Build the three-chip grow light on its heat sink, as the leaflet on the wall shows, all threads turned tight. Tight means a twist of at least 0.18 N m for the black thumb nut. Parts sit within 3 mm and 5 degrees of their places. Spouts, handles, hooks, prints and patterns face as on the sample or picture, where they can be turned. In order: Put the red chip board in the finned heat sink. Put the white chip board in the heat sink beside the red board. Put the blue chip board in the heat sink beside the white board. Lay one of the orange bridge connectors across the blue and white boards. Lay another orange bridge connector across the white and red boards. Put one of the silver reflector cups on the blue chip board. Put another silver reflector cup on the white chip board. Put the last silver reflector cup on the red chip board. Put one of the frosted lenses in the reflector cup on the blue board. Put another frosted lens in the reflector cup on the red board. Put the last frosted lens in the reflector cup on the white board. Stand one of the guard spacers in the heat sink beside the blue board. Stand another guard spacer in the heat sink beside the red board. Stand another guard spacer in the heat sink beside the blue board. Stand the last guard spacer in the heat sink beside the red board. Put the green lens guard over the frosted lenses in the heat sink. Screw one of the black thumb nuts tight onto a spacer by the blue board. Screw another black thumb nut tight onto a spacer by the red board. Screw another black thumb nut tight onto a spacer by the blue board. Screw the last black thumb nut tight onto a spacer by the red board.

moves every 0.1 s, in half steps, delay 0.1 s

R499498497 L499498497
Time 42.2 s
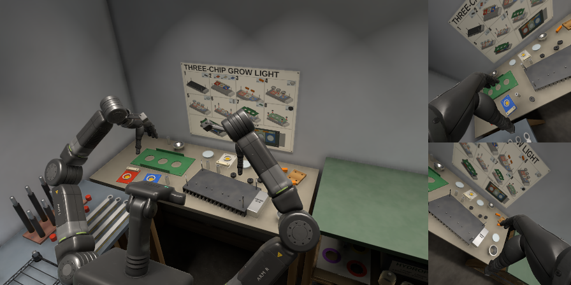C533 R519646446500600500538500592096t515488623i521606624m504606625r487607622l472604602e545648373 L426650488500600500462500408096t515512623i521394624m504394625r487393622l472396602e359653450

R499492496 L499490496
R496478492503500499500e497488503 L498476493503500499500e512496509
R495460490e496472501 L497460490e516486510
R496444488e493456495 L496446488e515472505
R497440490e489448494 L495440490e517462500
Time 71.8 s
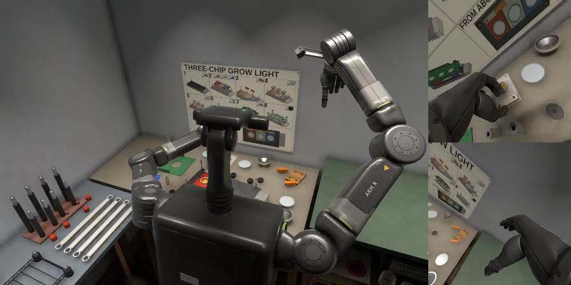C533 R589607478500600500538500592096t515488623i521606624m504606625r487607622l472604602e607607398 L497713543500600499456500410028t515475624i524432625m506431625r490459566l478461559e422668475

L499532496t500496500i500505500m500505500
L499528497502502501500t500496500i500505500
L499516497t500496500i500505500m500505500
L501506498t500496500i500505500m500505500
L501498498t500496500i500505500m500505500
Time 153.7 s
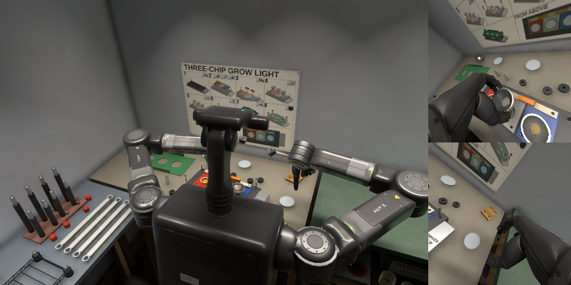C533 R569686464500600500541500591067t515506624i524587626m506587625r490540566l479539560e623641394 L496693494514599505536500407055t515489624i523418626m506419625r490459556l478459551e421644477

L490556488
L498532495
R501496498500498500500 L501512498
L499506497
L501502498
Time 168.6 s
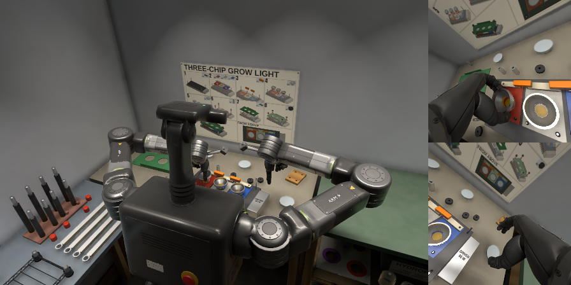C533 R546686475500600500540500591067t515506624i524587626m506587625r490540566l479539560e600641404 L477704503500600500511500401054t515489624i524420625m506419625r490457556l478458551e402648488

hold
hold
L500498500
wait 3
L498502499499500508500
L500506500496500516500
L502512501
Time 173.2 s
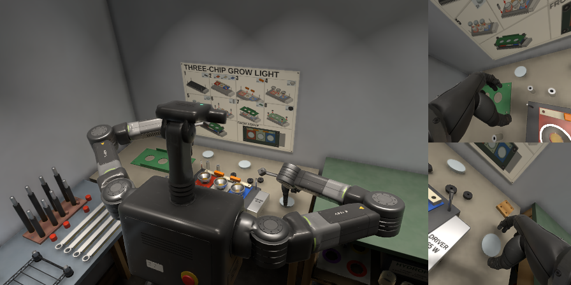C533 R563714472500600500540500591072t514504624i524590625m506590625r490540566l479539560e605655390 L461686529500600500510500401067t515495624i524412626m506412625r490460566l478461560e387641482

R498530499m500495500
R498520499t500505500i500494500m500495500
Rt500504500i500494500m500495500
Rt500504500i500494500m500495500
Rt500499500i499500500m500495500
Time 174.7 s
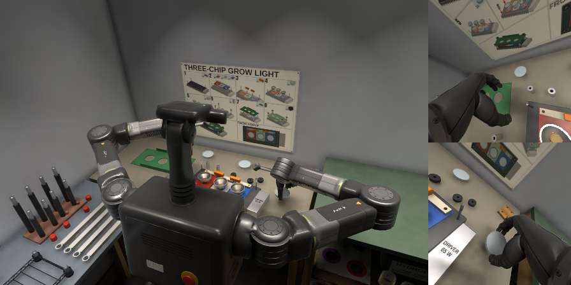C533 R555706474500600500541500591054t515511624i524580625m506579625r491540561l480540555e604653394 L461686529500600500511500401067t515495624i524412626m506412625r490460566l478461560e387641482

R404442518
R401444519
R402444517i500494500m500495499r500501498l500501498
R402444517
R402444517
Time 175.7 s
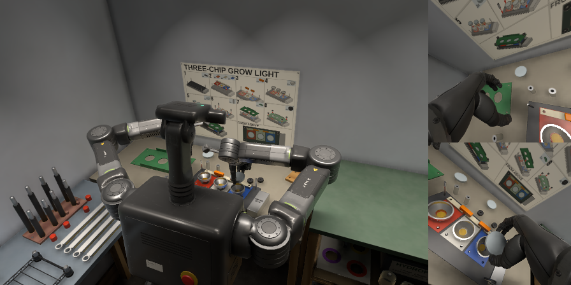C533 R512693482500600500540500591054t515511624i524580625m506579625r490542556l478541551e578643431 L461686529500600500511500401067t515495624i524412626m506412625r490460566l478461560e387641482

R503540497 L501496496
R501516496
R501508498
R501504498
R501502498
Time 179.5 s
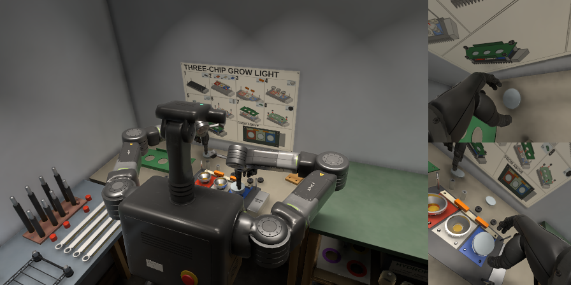C533 R520695480498600501541500591066t516506624i524587626m506587626r490541562l478539556e585646425 L476709563500600499510499401072t515496624i524409626m506410625r490460566l478461560e416651491

R603446474499500497500 L502508501
R596452476r500500502 L498504499
R573478482l501500502 L498504499
R544502490
R517512495r500499501
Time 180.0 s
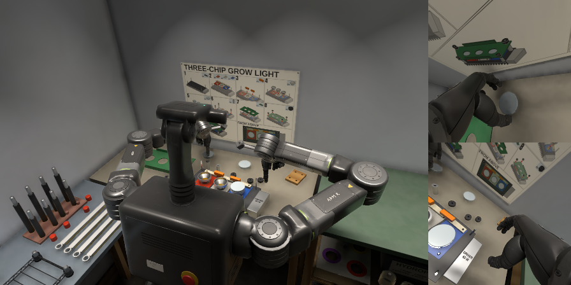C533 R545684475499600501540500591066t515506624i524587626m506587626r490541564l478539558e599641405 L478712565500600500510500401072t515496624i524409626m506410625r490460566l478461560e418654491

hold
Rr500499501 L499498497
hold
hold
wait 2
R500498500
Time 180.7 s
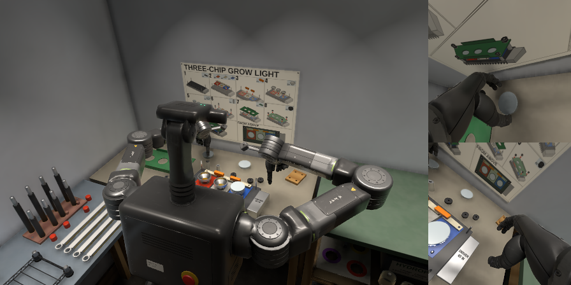C533 R547686474499600500540500591066t515506624i524587626m506587626r490540566l479539560e600642403 L478713565500600500511500401072t515496624i524409626m506410625r490460566l478461560e418654491

hold
R498498499
hold
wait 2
L501510498
L501524498502500501500t500497500i500502500m500503500
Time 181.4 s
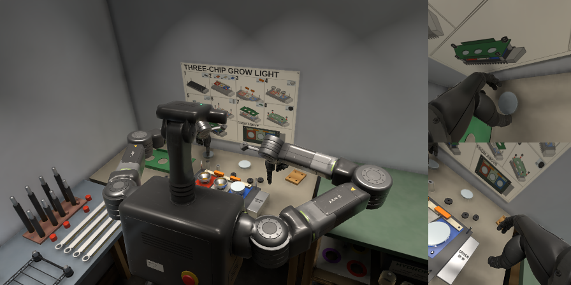C533 R547686475499600500541500591066t515506624i524587626m506587626r490540566l479539560e600642403 L478713565500600500510500401072t515496624i524409626m506410625r490460566l478461560e418654491

L499532497t500495500i500504500m500505500
L499530497t500495500i500504500m500505500
L499518497t500495500i500504500m500505500
R499498497501500498500 Lt500496500i500504500m500505500
Lt500496500i500504500m500505500
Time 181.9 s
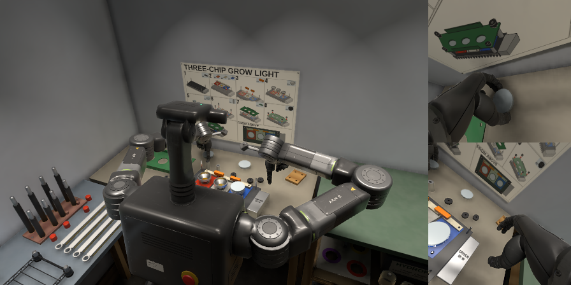C533 R547686475499600500541500591066t515506624i524587626m506587626r490540566l479539560e600642403 L478719565500600500510500401061t515491624i524414626m506416625r490460566l478461560e419657491

Lt500496500i500505500m500505500
L499498497t500501500i500505500m501500500
Li500505500m500499500
Lt500496500i499500500m500502500
L499488497t501490499i499501499m500505499r500499498l500499498
L499472497t501485499i499503500m500506499r500500497l501500497
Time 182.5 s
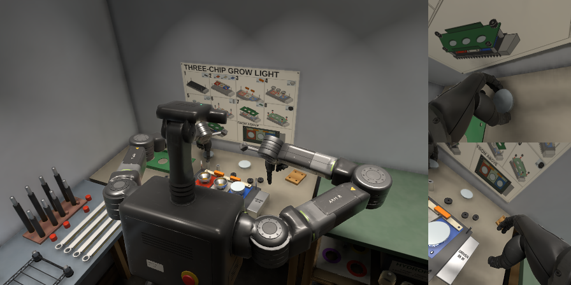C533 R547686475500600500540500591066t515506624i524587626m506587626r490540566l479539560e600642403 L478719565500600500511500401057t515491624i524419626m506418625r490460566l478461560e419657491

L499446485t501488499i500505500r500500497l501499497
L499422461t500488499i500507500m500507499r500500497l501499497e470458500
L499416432r500500497e455452496
L498426408r500500497l500500498e449460494
L497444392r500500497l500500498e450472490
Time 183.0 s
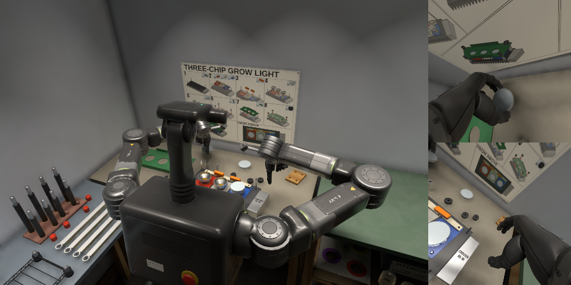C533 R547686475500600500540500591066t515506624i524587626m506587626r490540566l479539560e600642403 L478706558500600501511501401054t515488624i524419626m506420625r490460562l479460556e413650490

L497448386e457474491
L499448385r500499497l500499498e467472490
L498452384e471478492
L499450385e479476492
L498452384m500504499r499499499l500499498e489474494
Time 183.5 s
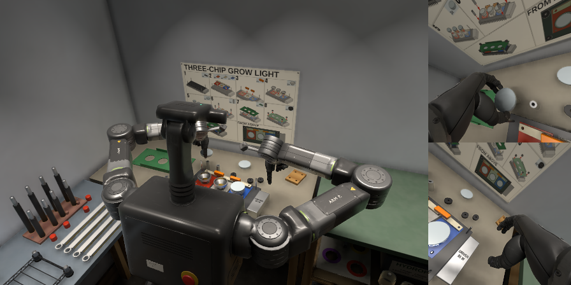C533 R547686475500600500541500591066t515506624i524587626m506587626r490540566l479539560e600642403 L477693531500600501511501401053t515488624i524419626m506421625r490459558l479459553e402643488

L498462389
L499486391
L499524415t501488499r500499499
R500498500 L500566453
L500578483
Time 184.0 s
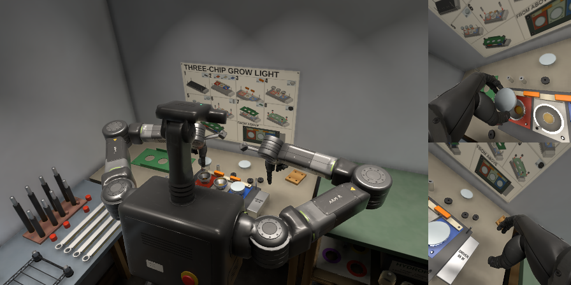C533 R547686474500600500541500591066t515506624i524587626m506587626r490540566l479539560e600642403 L477688505500600501510501401053t515488624i524419626m506421625r490458556l478458551e400640487

L499560496e503526503
L499530497
L499512497
L499504497
L501502498
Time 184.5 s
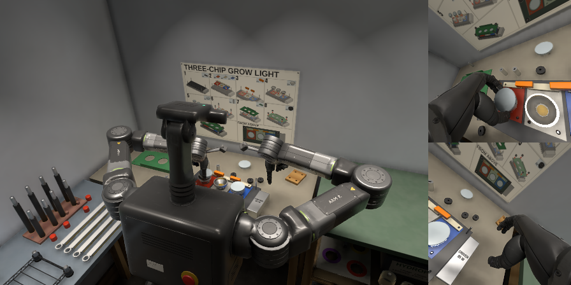C533 R547686475500600500540500591066t515506624i524587626m506587626r490540566l479539560e600642403 L477701503500600500511500401053t515488624i524419626m506421625r490458556l478458551e401646488

L500502500
hold
hold
hold
L493498495511500498500
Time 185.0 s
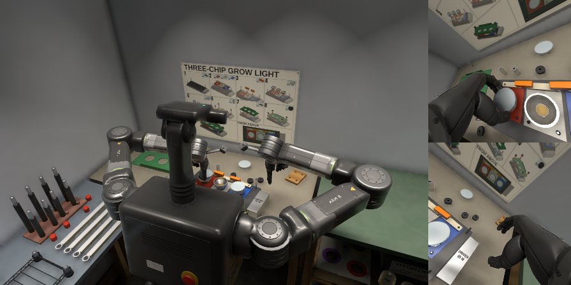C533 R547686475500600500540500591066t515506624i524587626m506587626r490540566l479539560e600642403 L477702503500600500510500401053t515488624i524419626m506421625r490458556l478458551e401647488

L489500494522500497500
L489506494522500497500
L495510496513500498500t502488499i499507499r500499500
L499510497
L498508499
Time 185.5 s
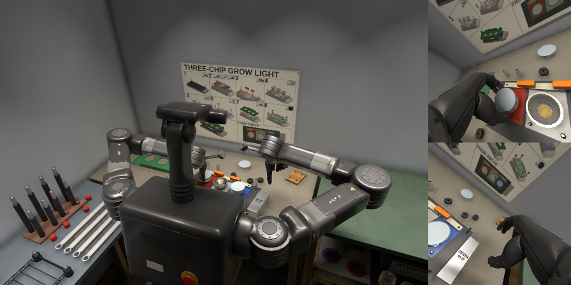C533 R547686475500600500540500591066t515506624i524587626m506587626r490540566l479539560e600642403 L475703503502599513511513401053t515488624i524419626m506421625r490457556l478458551e400648488

hold
hold
hold
R501486498 Lt501491500i499505500m500503500
R503472497 L500500500t500497500i500502500m500501500
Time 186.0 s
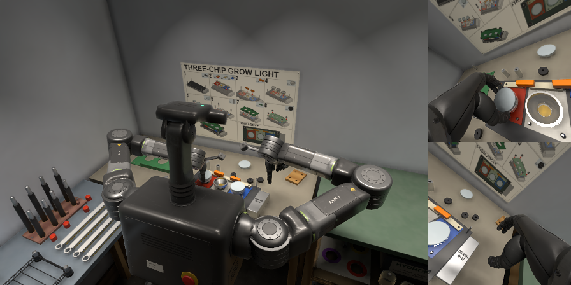C533 R547686475500600500541500591066t515506624i524587626m506587626r490540566l479539560e600642403 L475704503502599513510513401053t515488624i524419625m506421625r490457556l478458551e400649488

R517450489 Lt500501500i500499500m500499500
R534438483 L500498500t500501500i500499500m500498500
R552430474 L498496499t500501500i500498500m500498500
R560432469 L498492499t500502500i500497500m500497500
R563434468 L501480498t500505500i500495500m500493500r500501501l500501501
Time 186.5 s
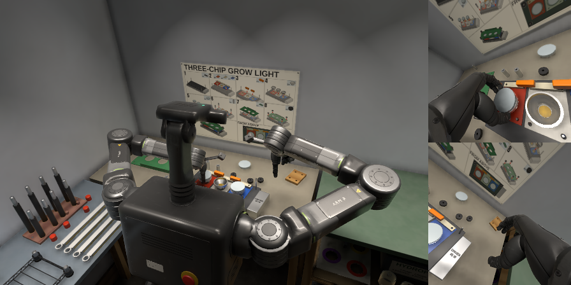C533 R553674472500600500540500591066t515506624i524587626m506587626r490540566l479539560e602638397 L475704503502599513511513401056t515490624i524417625m506420625r490457556l478458551e400649488

R558444470 L506468502t500502500i500498500m500496500r500500503
R540472478 L527460518t500505500i500495500m500493500r500502506l501502505e523474506
R521500489 L550462539496500501500m500495500r500501503l501501504e545474510
R506510496e502500490 L572484554493500502500r500503504l501501506e567488514
R503504499 L584510562493500502500r500502504l500501504e578504514
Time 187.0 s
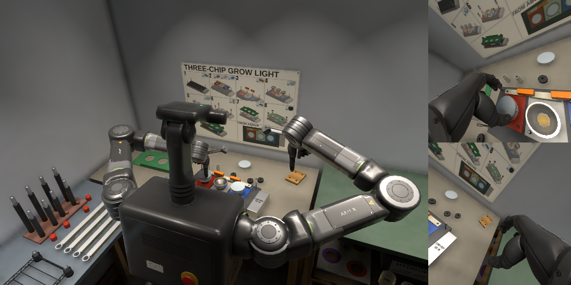C533 R565665466500600501540499591066t515506624i524587626m506587626r490540566l479539560e606637385 L480697507501599512511512401069t515495624i524411625m506411625r490459561l479460555e404645489

L587524564494500500500l500501504e583514511
L587528566494500500500e585518507
L587526566494500500500r500499501e589518503
L589526566496500499500r500499501e592518498
L589526565496500499500e599520491
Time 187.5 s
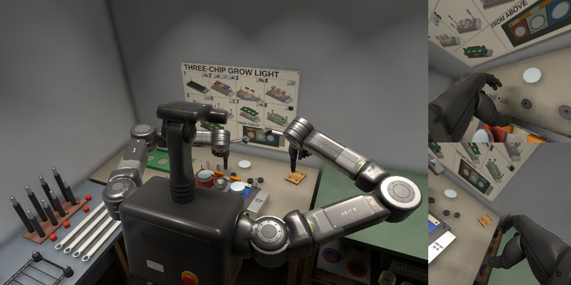C533 R565666466500600500541500591066t515506624i524587626m506587626r490540566l479539560e606636384 L502702523500600505511505401072t515497624i524410625m506410625r490460565l478461560e425647491

L586528563496500501500r500500501e602524484
L577528558494500500500e602524478
L561526548
R496498499 L535522528
L512518509
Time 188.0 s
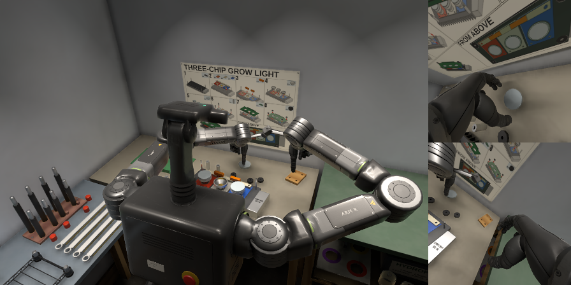C533 R566666466500600500541500591066t515506624i524587626m506587626r490540566l479539560e606636384 L522709538500600500511500401072t515497624i524410625m506410625r490460566l479461560e449652487

L499512502
hold
L496504499
L499502497
hold
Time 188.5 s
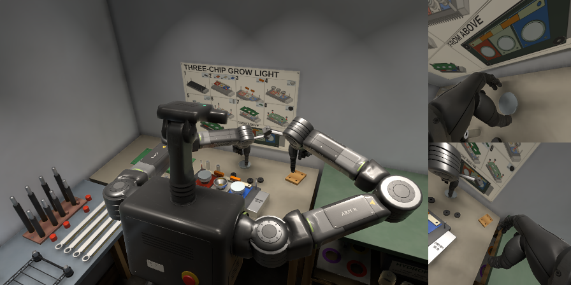C533 R565666466500600500540500591066t515506624i524587626m506587626r490540566l479539560e606636385 L524712539500600500511500401072t515497624i524410625m506410625r490460566l479461560e452654486

hold
L496498499
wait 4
R496498499 L496498501
hold
hold
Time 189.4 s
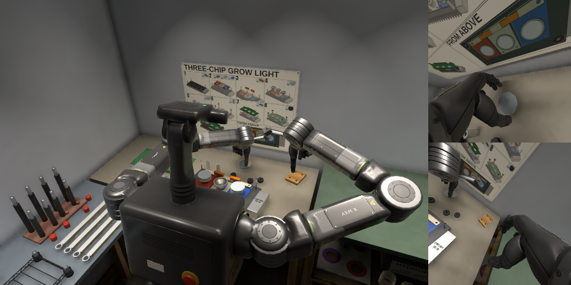C533 R565666466500600500541500591066t515506624i524587626m506587626r490540566l479539560e606636385 L524712539500600501511501401072t515497624i524410625m506410625r490460566l479461560e452654486

hold
L496510499
R496496499 L496524499498500499500t500497500i499503500m500503500
L496534499t500495500i499505500m500505500
L497532497t500495500m500505500
L497520497500502500500t500495500i500505500m500505500
